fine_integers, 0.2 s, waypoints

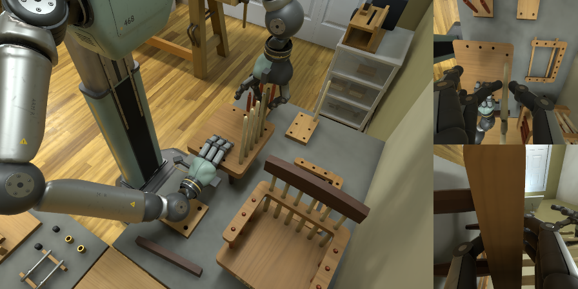R 428 -68 133, 1 100 1, -1 -1 100, 20, tips 0 -19 145, 23 18 146, 0 18 146, -23 18 146. L 506 21 286, -1 0 -100, 100 -3 -1, 9, tips 0 14 145, 23 -78 145, 0 -13 147, -23 -78 145. Base. Camera 694 -522 823, -33 52 -79, 84 54 0
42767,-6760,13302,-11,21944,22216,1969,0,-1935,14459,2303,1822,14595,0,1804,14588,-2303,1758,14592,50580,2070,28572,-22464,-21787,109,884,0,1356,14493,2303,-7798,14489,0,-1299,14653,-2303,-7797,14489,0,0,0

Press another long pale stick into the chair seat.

42639,-6814,12632,101,22118,22126,480,0,693,13243,2303,-363,13612,0,-109,13805,-2303,-426,13609,50550,2218,23740,-22474,-21977,-100,2150,0,2062,14491,2303,-10229,12971,0,-1868,14647,-2303,-10228,12971,-36,73,2
